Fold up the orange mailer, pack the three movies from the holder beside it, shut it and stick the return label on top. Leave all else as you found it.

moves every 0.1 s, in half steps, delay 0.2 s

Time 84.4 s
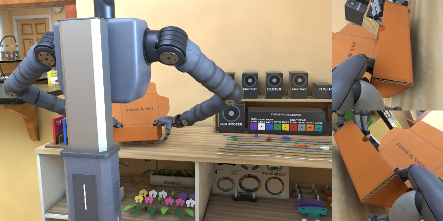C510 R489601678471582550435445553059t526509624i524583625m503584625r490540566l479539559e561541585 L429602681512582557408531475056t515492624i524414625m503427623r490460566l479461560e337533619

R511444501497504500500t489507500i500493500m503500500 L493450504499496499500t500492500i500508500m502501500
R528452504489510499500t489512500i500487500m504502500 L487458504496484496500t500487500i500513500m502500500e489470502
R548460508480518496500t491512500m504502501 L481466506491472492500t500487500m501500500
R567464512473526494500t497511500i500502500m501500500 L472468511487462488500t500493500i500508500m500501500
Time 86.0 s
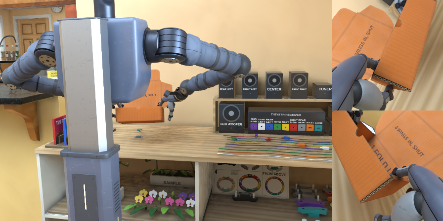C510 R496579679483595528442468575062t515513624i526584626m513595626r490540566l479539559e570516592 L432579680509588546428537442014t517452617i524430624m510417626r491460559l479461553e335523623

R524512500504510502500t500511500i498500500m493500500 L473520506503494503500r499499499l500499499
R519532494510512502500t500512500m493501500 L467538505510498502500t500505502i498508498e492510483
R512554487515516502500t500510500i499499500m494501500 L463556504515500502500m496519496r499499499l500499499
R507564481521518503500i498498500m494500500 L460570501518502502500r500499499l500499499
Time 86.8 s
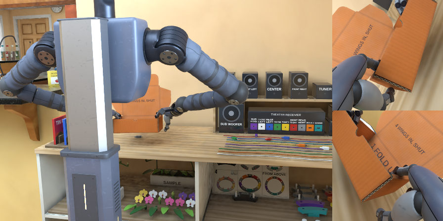C510 R492594674486589543448456573056t515525624i526589625m513602625r490540566l478539559e565540580 L428594680513580558425546453019t517457619i524430625m510417626r490458556l478458551e334531616

R523550498508510500500t502514495r500500497l501500497 L473554508507496502500
R526546499504510502500t501504499 L473548508505496503500
R523536498504510502500t500499501r500500497 L473538508
R523526501r500500497l500500498 L475528509
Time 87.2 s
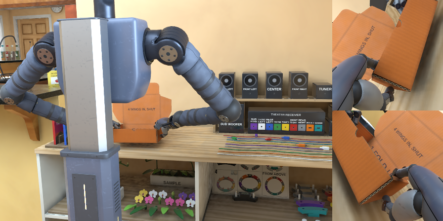C510 R490605673487586550450451571023t517548616i525579625m512594626r491540562l479539556e556555570 L427605680516576563423550459017t517456618i524430625m510416626r490457556l478458551e337539612

R523518501l500500498 L478520506i498509498
R521516503r499501497l500501498 L481516506
L481514506
Rl500501499 L480510507
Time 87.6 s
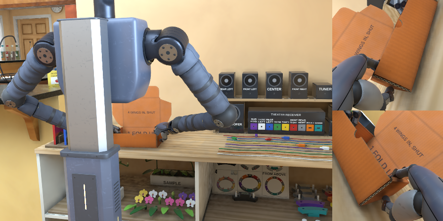C510 R490610672487585551451449571024t517547617i525577625m512593626r491540559l479539553e552559567 L427610680515576564423550460017t517456618i524430625m510417626r490457556l478458551e338543611

R521506503499506501500r500501499l500501499
Lt500501501m496519496
Rr500501499l500501499
Rr500501499
Rr500502499 Li499507498m496518496
Lt500501500
hold
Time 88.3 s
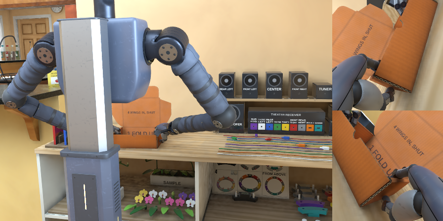C510 R490610673487585552452449571023t517547617i525577625m512593626r490542556l478541551e551560567 L427610680515576564423550460017t517457619i524431624m509417626r490457556l478458551e339543611

R521504500 Li499506499
Li499507499
Lt500499500m497519496
hold
Lt501500500m497518496
Lt500501500
Lt500502500i498506498
hold
Lm496517496
Lt500499500i499507498m496518496
Lt500496499i499509498m496520495
Lt500495498i499510498m496521495
Rm497489499 Li499509498m497520495
R521502503497500497500t499494502i498494499m497488499r500499502l500500501 L477504507497498505500t500504501i499505499m497517496r500501502l500501501
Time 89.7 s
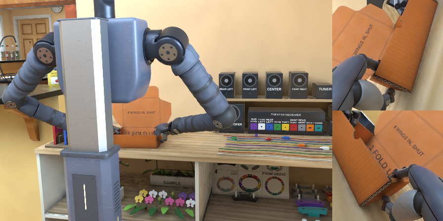C510 R490610672487585552452449571023t517547617i525577625m512593626r490543556l478541551e551560567 L427610680515576564423550460018t517457619i524431624m510417626r490457556l478458551e339543611

R522500504495494494500t498481506i499497500m496486499r500497504l501499503 L475504509494504508500t499518505i499498500m498510498r500503504l501501503
R525500507493488490500t498472506i499500500m496485499r500498508l501498507 L477502510492510512500t498528507i500492501m498505500r500502508l501502507
R524498508491484487500t499475505i499500500m496485499r500499505l500498504 L477500510489514515500t498525505i500492500m498505499r500501505l500501505
R521496508490480485500m496482499r500500503l500499503 L482498510485518516500t499515502i499495500m497510499r500500503l500501503
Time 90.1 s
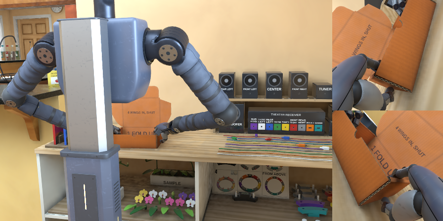C510 R490610673487586550448451570029t516541619i525577625m512592626r490542558l478541552e554557570 L427610680516577562421547461021t517459619i524430625m510417626r490458558l478459552e338542612

R518496508488476484500i498499500m495480498r500500502l500500502 L485496510483522517500m496514498r500500502l500500502
R518498508487472482500m495480497 L487494509483524517500m496517498
R518498508486472481500m495479496r500500502 L487494509483526520500m496519497r500500502
R518496511487472479500i499498500m496479496r500500502l500500502 L488494511483526520500i500502500m497520496r500500502l500500501
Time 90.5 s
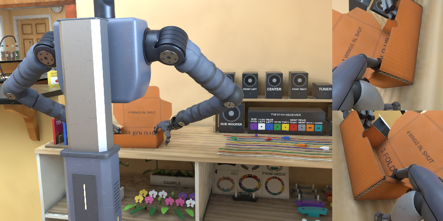C510 R491609674488590542432462562052t515517624i524579626m510588627r490540563l479539557e561541585 L425609681515584552411534470053t515483624i524420625m509411626r490460563l478461557e337533618

R519496512487470479500m497479495 L488496511480526520500i500503500m497521496
R519496512487472479500m498479495 L488496511482526519500m498522495
R518496514487474479500m498479495 L487496512483524520500i500504500m499522495l501500501
R516494512490476480500m499479494 L487496512485520519500m500523494
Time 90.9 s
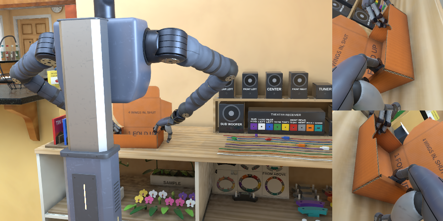C510 R492607675491594532414477546049t515516624i523578626m506583626r490540566l478539559e558517605 L425608681513592538403519486052t515484624i524420625m506415626r490460566l478460559e342517633

R515494514491478481500i500498499e447454539 L487496512488518516500i500505500m500523494
R513496512492482485500i501498499m500479494e459472526 L490500509489516515500m500523494
R514498509495488488500t500496500i501502499m500483495 L490500507489514512500t500506500i499500499m500518495
R515500505498494491500t500487500i501512500m500493497 L488502505t500514500i499490499m501507497
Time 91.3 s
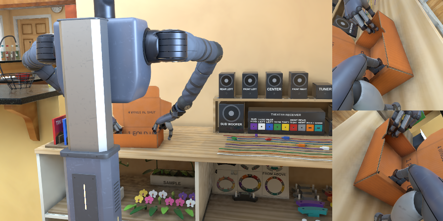C510 R492606677498597523405491529049t515516625i523579626m505581626r490540566l478539560e545502617 L425606683507596526400507502050t515484624i524420626m505418625r490460566l479461560e351505643

R513502502t500485500i500516500m500498498 L489504502t500515500i499486499m501502498
Rm500499498 Li500486500m501501499
Ri500505500m500500499 Li500494500m501502500
Rm500500499 Li501499500m501501500
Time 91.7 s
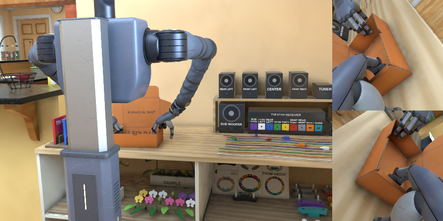C510 R493605679502598521403497523065t515506625i524589625m505583625r490540566l478539560e540499620 L425606684504598521400502508066t515495624i523412625m505416625r490460566l479461560e355502646

Ri500498500m500501500 Lm501500500
Rm500501500 Lm501499500
Rm500502501 Lm501498500
Rm500502501 Lm501498500
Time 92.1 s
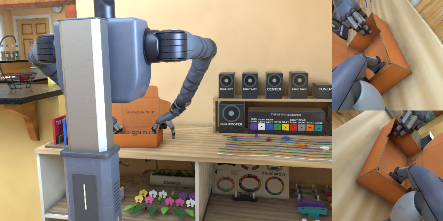C510 R494606679502598521403497524075t515500624i524594625m505587624r490540566l478539560e540499620 L424606684503598521400502508075t515500624i524406625m506413625r490460566l479461560e355502645

Rm501502501 Lm501498500
Rm501502500 Lm500497500
Rm501503500e506506497 Lm500497500
Lm499497500
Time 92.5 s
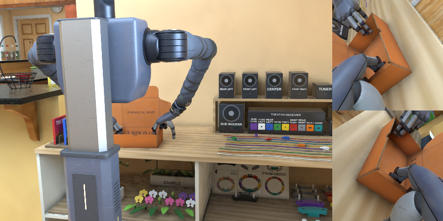C510 R494606679503598521403497524076t515500624i524593625m506591625r490540566l478539560e540499620 L424606684503598521400502508077t515500624i524406625m507410625r490460566l479461560e355502645

hold
R500498500e506506497
Re507508496
hold
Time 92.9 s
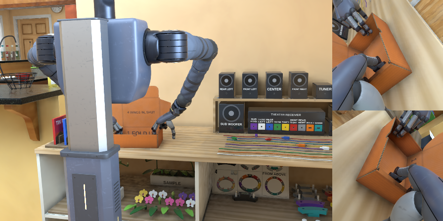C510 R494606679502598521403497524078t515500624i524593625m506593625r490540566l478539560e541500620 L424606684503598521400502508078t515500624i524406625m506407625r490460566l479461560e355502645

hold
R501500499
Re507504496
hold
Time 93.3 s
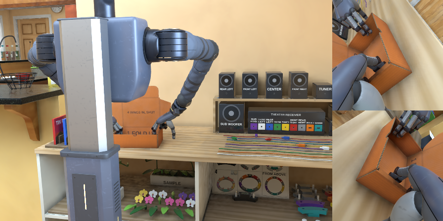C510 R494606679502598521403497524078t515500624i524593625m506593625r490540566l478539560e542500619 L424606684503598521400502508078t515500624i524406625m506407625r490460566l479461560e355502645

hold
hold
hold
hold
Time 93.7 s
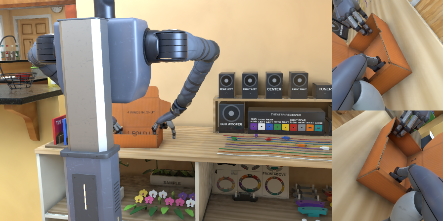C510 R494605678502598521403497524078t515500624i524593625m506593625r490540566l478539560e543501619 L424606684503598521400502508078t515500624i524406625m506407625r490460566l479461560e355502645

hold
L499498496
R500498497 L497498494
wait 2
L500498500
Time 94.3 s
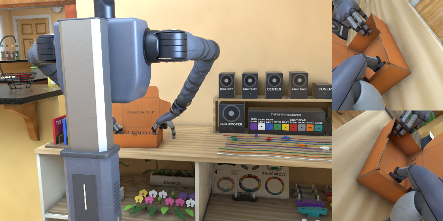C510 R494605678502598521403497524078t515500624i524593625m506593625r490540566l478539560e543501619 L424606683503598521400502508078t515500624i524406625m506407625r490460566l479461560e355502645

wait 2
R494496500 L504496499
R490494501 L510494499
R489492502 L511492498
R490484501 L509484498
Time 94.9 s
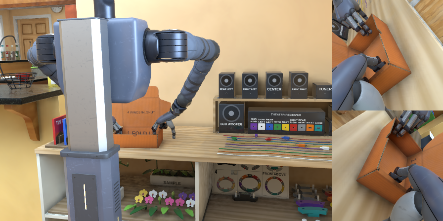C510 R494605678502598521403497524078t515500624i524593625m506593625r490540566l478539560e543500619 L424606683503598521400502508078t515500624i524406625m506407625r490460566l479461560e355501645

R494466500 L506466497
R499454499 L504454499
R500450500 L501450499
R500460500 L500460500
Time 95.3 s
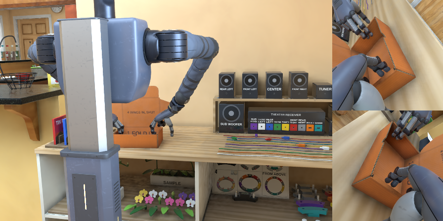C510 R492601679502598521403497524078t515500624i524593625m506593625r490540566l478539560e542497619 L426602683503598521400502508078t515500624i524406625m506407625r490460566l479461560e356497646

R500478500 L500478500
hold
hold
hold
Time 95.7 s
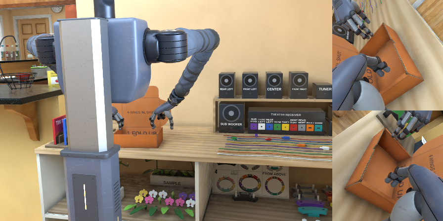C510 R492593678502598521403497524078t515500624i524593625m506593625r490540566l478539560e543489619 L426593683503598521400502508078t515500624i524406625m506407625r490460566l479461560e355490645

Le496508498
Le486518494
Le481522490
Le481524490
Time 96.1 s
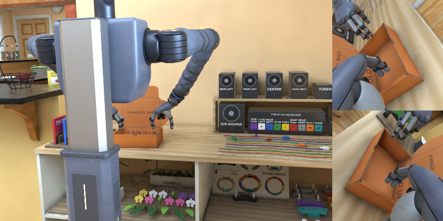C510 R492593678502598521403497524078t515500624i524593625m506593625r490540566l478539560e543489619 L426593683503598521400502508078t515500624i524406625m506407625r490460566l479461560e355491645

Re501500499 Le484524491
Re500500500 Le482526489
Le484530488
Le482532486
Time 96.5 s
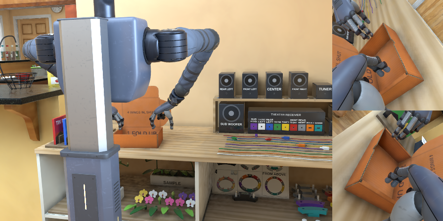C510 R492593678502598521403497524078t515500624i524593625m506593625r490540566l478539560e543490619 L426594683503598521400501508078t515500624i524406625m506407625r490460566l479461560e351496643

Le481532485
Le483538483
L501498501e484538482
Le487540482
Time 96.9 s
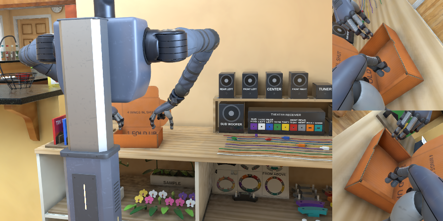C510 R492593678502598521403497524078t515500624i524593625m506593625r490540566l478539560e543490619 L426594682503598521400501508078t515500624i524406625m506407625r490460566l479461560e347502640

Le486538481
Le488540481
Le491540481
Le493542480
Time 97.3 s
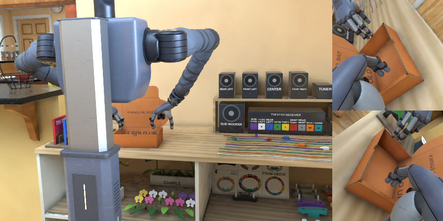C510 R492593678502598521403497524078t515500624i524593625m506593625r490540566l478539560e543489619 L426594683503598521400501508078t515500624i524406625m506407625r490460566l479461560e344510636

Le495544480
Le498544480
Le501542480
L500500500501500501500e503544479
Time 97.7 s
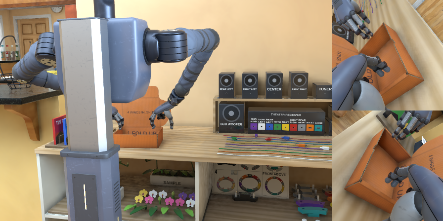C510 R492593678502598521403497524078t515500624i524593625m506593625r490540566l478539560e543489619 L426594683503598521400501508078t515500624i524406625m506407625r490460566l479461560e342520632

L500500500e505546479
Le507546478
Le511548477
Le514548477
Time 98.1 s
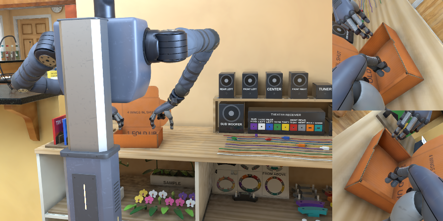C510 R492593678502598521403497524078t515500624i524593625m506593625r490540566l478539560e543489619 L426594683503598521400501508078t515500624i524406625m506407625r490460566l479461560e342529627

Le517548477
Le521550476
Le527552473
R504496502499504501500t500508500i500491500m500492500 L500496500497494500500t500491500i500510500m500509500e521540479
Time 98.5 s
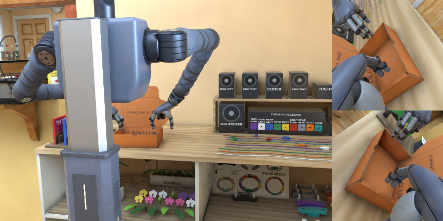C510 R492593678502598521403497524078t515500624i524593625m506593625r490540566l478539560e543489619 L426594683503598521400501508078t515500624i524406625m506407625r490460566l479461560e345540622

R512490505494512503500t500512500i500487500m500488500 L497490503494480500500t500487500i500513500m500513500e508518488
R522482507491522505500t500511500i500487500m500488500 L496482504491466502500t500488500i500513500m500512500
R531478507491528505500t500511500i500488500m500488500 L496476504487456504500t500489500i500513500m500512500
R536474508490532507500t500510500i500488500m500488500 L496474504484448503500t500490500i500512500m500511500
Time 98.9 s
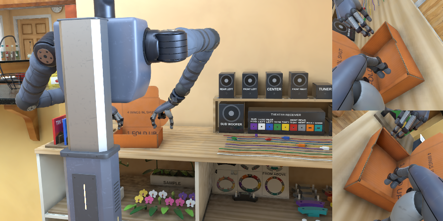C510 R493592679502598519404497528065t515506625i524585625m506587625r490540566l478539560e543488618 L426593683502598519400501501064t515493624i524414625m506414625r490460566l479461560e349548618

R538472509487536509500t500510500i500488500m500488500e518480487 L495472507483442502500t500490500i500510500m500511500
R536472511487536509500t500509500i500495500m500495500e519482486 L494472508484442501500t500491500i500505500m500504500e510510499
R533474510488534508500t500509500i500496500m500495500e518484487 L493474507486448502500t500497500i500503500m500503500e516516497
R532476512490532507500t500503499i499497499m500497499e515484487 L496476504489454502500t500497500i500501500e546544486
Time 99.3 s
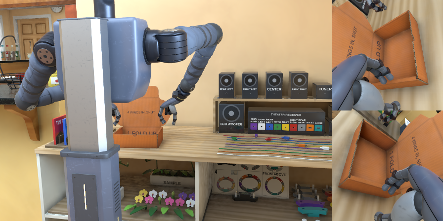C510 R500587680500599510413495550037t515519625i524570625m506572625r490540566l478539560e546484616 L424587684494600507407497464037t515481624i524429625m506428625r490460566l479461560e349547618

R532476512490534507500t499500500i500499500m500499500e515484487 L495476507491452502500t501497499i499502500m500503500e604590466
R535470515488538508500t500504499i500498500m500498499e515482487 L490476507491448502500t501500500i499500500m500500501e650604457
R533468516487542509500t501515497i499494499m500493498r500500498l501500498e512482487 L486480505493444501500t500496500i500502500m500501500e658582458
R527470516487540509500t500502500i500499500m500498500r499500500l501500500e508482491 L480482507499446501500t500500501i500499500m500499500e639552467
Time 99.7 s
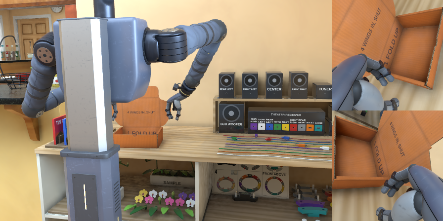C510 R507581683496600503429495571027t515525624i523566625m506567625r490540566l478539560e550480613 L423582685493600496426492433029t515476624i524432625m506431625r490460566l479461560e360558614

R513470523489540512500t500506498i500496499m500496499r500500499l500500499e497484497 L481490506501462501500e589524480
R501470534491542514500t499493502i501503501m500503502r500500501l500500501e490486504 L490496504i500499500e536508492
R496478528494532511500m500502501 Lt500501500
hold
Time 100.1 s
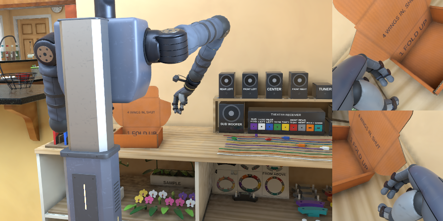C510 R513575686488599496454498589017t515532623i523563625m506564624r490540565l479539559e552477611 L419578686496600492455491411028t515474625i523432625m506431625r490460566l479461560e388570607

R499500501
L501498499500500500500
R500500500
R506492513508504500500 L499500499507502493500
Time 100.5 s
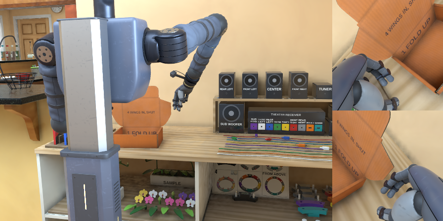C510 R512572690482598495467498594023t515528625i524565625m506566625r490540566l479539560e550475612 L419578686495600492456491411029t515475625i523431625m506431625r490460566l479461560e389571607

R512480532520508498500 L497500494518504487500
R520470546530514497500 L498500489529506482500
R524462557537516496500 L496498487540508475500
R524464557537518496500 L495498486546510470500
